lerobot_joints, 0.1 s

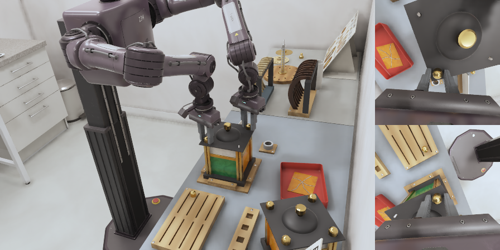R joints 94 23 -113 110 -69 -4 108, 386 -59 186, 0 0 -100, -93 37 0, 29. L joints 102 11 -127 85 -57 15 -128, 509 58 188, 0 0 -100, -93 37 0, 29. Torso joints 824. Base. Camera 805 -986 882, -40 75 -53, 91 40 -11
{"right_j1.pos": 93.6, "right_j2.pos": 22.9, "right_j3.pos": -112.6, "right_j4.pos": 110.1, "right_j5.pos": -68.7, "right_j6.pos": -4.3, "right_j7.pos": 107.8, "right_grip.pos": 26, "left_j1.pos": 102.4, "left_j2.pos": 11.0, "left_j3.pos": -126.7, "left_j4.pos": 84.7, "left_j5.pos": -56.6, "left_j6.pos": 15.1, "left_j7.pos": -127.8, "left_grip.pos": 26, "t1.pos": 824.2, "forward.pos": 0.0, "left.pos": 0.0, "turn_left.pos": 0.0}

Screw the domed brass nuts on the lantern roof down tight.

{"right_j1.pos": 96.9, "right_j2.pos": 21.8, "right_j3.pos": -116.1, "right_j4.pos": 110.7, "right_j5.pos": -65.6, "right_j6.pos": -2.3, "right_j7.pos": 80.0, "right_grip.pos": 26, "left_j1.pos": 98.6, "left_j2.pos": 13.5, "left_j3.pos": -121.0, "left_j4.pos": 83.8, "left_j5.pos": -61.8, "left_j6.pos": 11.4, "left_j7.pos": -102.1, "left_grip.pos": 26, "t1.pos": 823.5, "forward.pos": 0.0, "left.pos": 0.0, "turn_left.pos": 0.0}
